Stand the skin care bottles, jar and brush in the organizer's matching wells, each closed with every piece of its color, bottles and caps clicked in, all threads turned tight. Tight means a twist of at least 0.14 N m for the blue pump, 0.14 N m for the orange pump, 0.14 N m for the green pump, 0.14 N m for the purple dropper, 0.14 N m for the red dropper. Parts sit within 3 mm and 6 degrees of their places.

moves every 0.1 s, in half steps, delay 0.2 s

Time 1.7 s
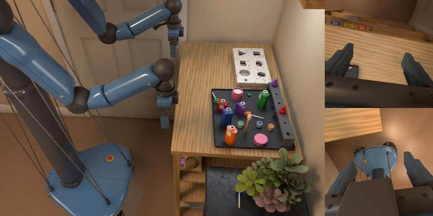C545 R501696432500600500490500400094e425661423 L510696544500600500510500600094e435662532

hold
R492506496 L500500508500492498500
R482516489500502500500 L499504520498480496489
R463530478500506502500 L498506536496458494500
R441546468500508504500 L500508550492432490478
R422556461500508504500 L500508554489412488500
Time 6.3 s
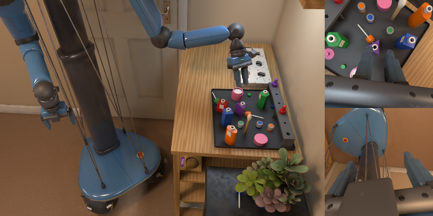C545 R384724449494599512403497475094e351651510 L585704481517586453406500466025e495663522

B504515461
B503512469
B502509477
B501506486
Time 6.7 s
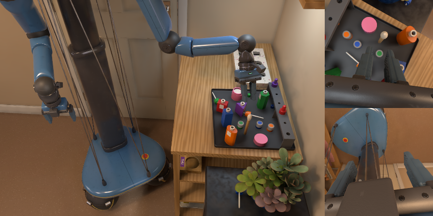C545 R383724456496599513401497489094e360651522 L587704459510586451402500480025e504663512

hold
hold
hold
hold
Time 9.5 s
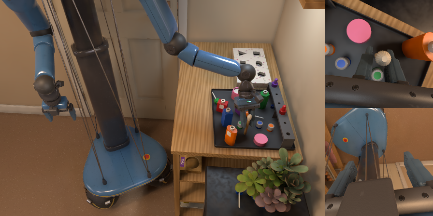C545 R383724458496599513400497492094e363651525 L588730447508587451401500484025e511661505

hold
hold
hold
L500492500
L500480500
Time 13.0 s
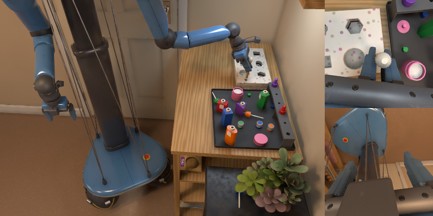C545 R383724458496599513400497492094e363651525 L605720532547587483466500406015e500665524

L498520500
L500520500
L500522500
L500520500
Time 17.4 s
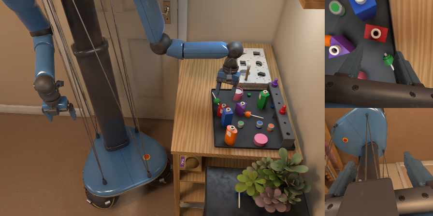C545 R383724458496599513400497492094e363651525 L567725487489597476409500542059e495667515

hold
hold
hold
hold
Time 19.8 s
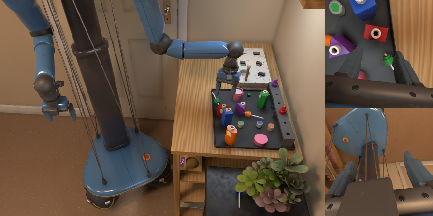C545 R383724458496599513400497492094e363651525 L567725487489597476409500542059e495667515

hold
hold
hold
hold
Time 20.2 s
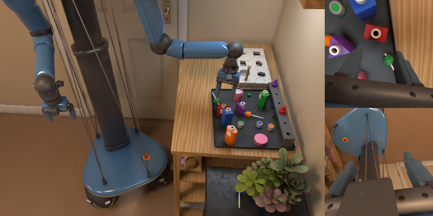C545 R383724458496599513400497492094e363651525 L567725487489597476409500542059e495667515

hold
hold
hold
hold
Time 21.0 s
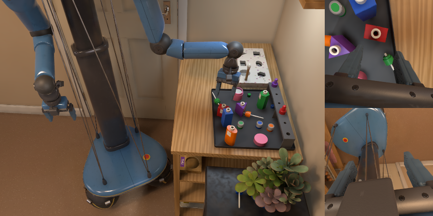C545 R383724458496599513400497492094e363651525 L567725487489597476409500542059e495667515

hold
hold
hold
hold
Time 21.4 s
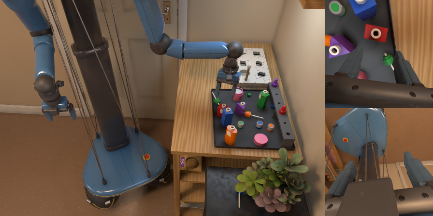C545 R383724458496599513400497492094e363651525 L567725487489597476409500542059e495667515

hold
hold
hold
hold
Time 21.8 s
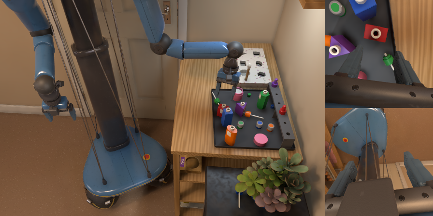C545 R383724458496599513400497492094e363651525 L567725487489597476409500542059e495667515

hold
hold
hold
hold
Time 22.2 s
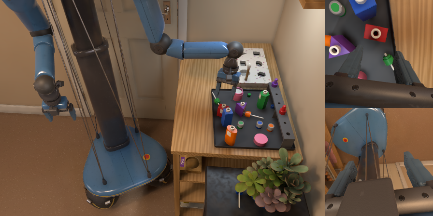C545 R383724458496599513400497492094e363651525 L567725487489597476409500542059e495667515

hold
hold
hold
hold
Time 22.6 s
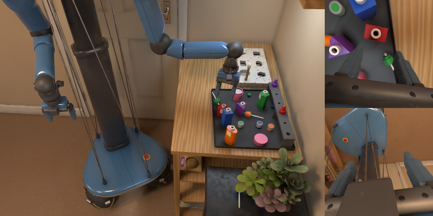C545 R383724458496599513400497492094e363651525 L567725487489597476409500542059e495667515

hold
L502488502
L502478500
L503474486500502500500
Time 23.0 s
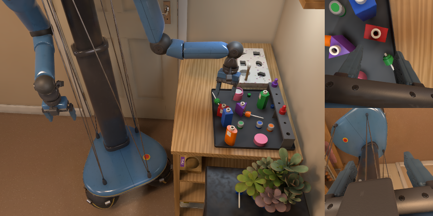C545 R383724458496599513400497492094e363651525 L567724487489597476409500542059e495667515

L503478472500504500500
L501496468
L497514470500502500500
L495524480
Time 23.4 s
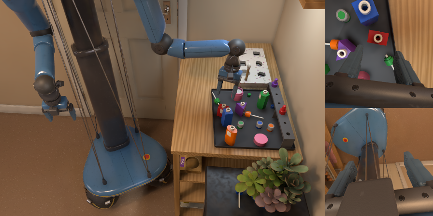C545 R383724458496599513400497492094e363651525 L568720482489597477410500543059e496666514

L496522490
L498514498
L500504500
hold
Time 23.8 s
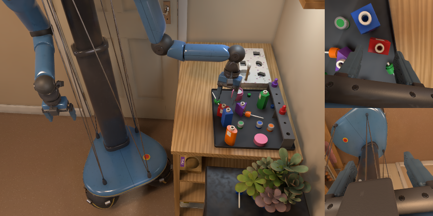C545 R383724458496599513400497492094e363651525 L567724479489597477410500544059e496666513

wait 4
L500498500
hold
hold
hold
L498516496
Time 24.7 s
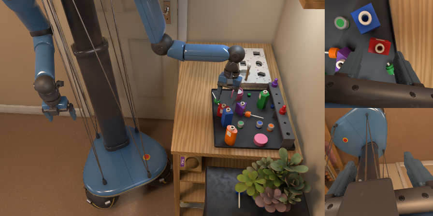C545 R383724458496599513400497492094e363651525 L567724479489597477410501544059e496666513

L496532494500500502500
L494538492
L496536492
L496532494
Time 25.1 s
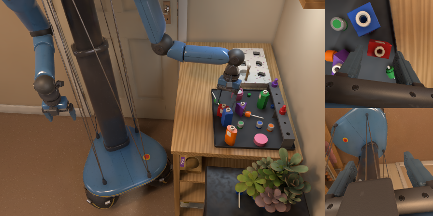C545 R383724458496599513400497492094e363651525 L567730478488596477410500544059e497666513

L496526494500500500478
L498514496
hold
hold
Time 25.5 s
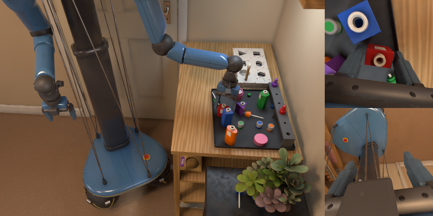C545 R383724458496599513400497492094e363651525 L566736477488596477410499544059e497666513

hold
hold
L500498500
L500484500
L502468502502498500500
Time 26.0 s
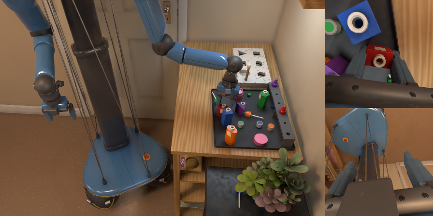C545 R383724458496599513400497492094e363651525 L566736477488596477410500544046e497666513

L505446512504490500500
L513430529504478500500
L525434561506464500500
L538448590510452502500
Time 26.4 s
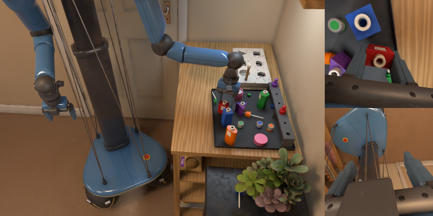C545 R383724458496599513400497492094e363651525 L567729478489597478409499541046e496666513

L547464610510438502500
L553480620510426500500
L555492624510418498500
L557496624510414496500
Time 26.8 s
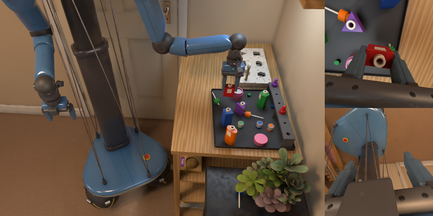C545 R383724458496599513400497492094e363651525 L576716499497598481400497498046e499666518

L557500624506412494500
L557500626502412492500
L555500626500414492500
L557502626498418490500
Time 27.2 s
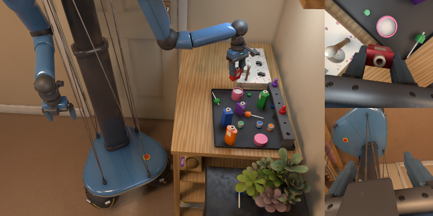C545 R383724458496599513400497492094e363651525 L589716527510599488423500437046e505664524

L557508624496428490500
L553512618496438492500
L542522600496454492500
L531530573498470494500
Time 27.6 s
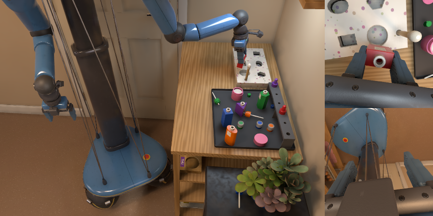C545 R383724458496599513400497492094e363651525 L601717554521598495471501404046e515659533

L518532541500484496500
L507530514500492498500
L502518502
L500504498
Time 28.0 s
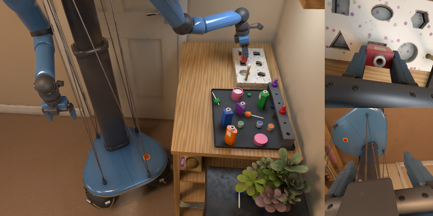C545 R383724458496599513400497492094e363651525 L607723568525597498490500400046e520655537

hold
hold
L500508500500500498500
L500518500
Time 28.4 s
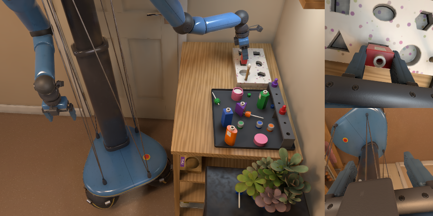C545 R383724458496599513400497492094e363651525 L607725568525597498492500400046e520655538

L498522500
L500522500
L500522500
L500520500
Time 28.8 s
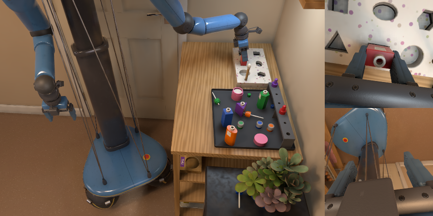C545 R383724458496599513400497492094e363651525 L607728568526597498492500400046e520655538

L500520500500502500500
L500524500
L498526500500500504500
L498536498
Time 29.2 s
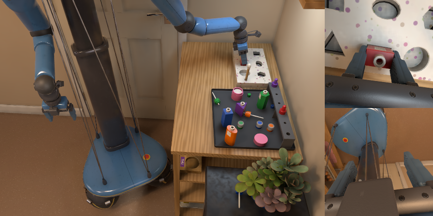C545 R383724458496599513400497492094e363651525 L607733568526597498491500400046e522653539

L498538498498500506500
L498538498498500506500
hold
hold
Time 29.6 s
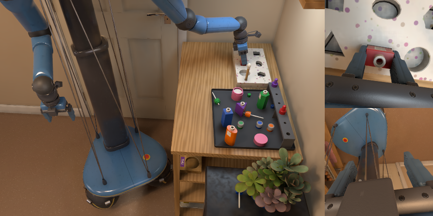C545 R382724457497599514400498492094e363651525 L607734568526597497491500400046e525652540

hold
L500528498500500502500
L500520498
L500512498500500500500
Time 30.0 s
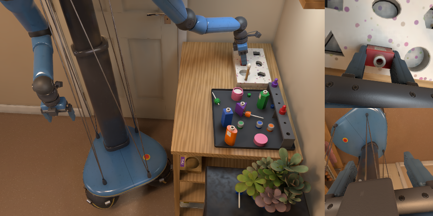C545 R382724457497599514400498492094e363651525 L607734568525597497491500400046e524652540

L500508498500500498510
L500506500500500498508
hold
hold
